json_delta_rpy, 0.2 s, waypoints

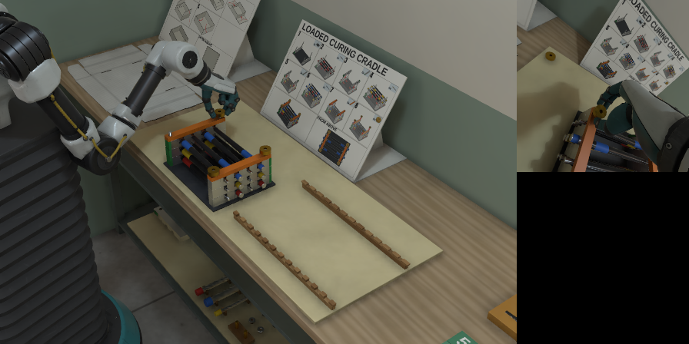R 502 -282 125, 0 0 -100, 94 -34 0, 23, tips 15 28 124, 24 66 125, 7 66 124, -10 43 56, -22 41 51. Base. Camera -695 -1428 1138, 62 52 -59, 64 -77 0

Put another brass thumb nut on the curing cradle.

{"arm": {"position": {"x": 1.0, "y": 0.5, "z": 0.3}, "rotation": {"roll": -0.2, "pitch": 0.0, "yaw": 0.2}, "grip": 0.09, "thumb": {"thumb_x": 2.3, "thumb_y": 11.1, "thumb_z": -3.1}, "index": {"index_x": -1.0, "index_y": -4.0, "index_z": -1.0}, "middle": {"middle_x": 0.0, "middle_y": -3.0, "middle_z": -1.0}, "ring": {"ring_x": -0.4, "ring_y": -0.4, "ring_z": -0.6}, "little": {"little_x": 0.7, "little_y": -0.9, "little_z": 0.7}}, "base": {"forward": -0.1, "left": 0.2, "turn_left": 0.0}}
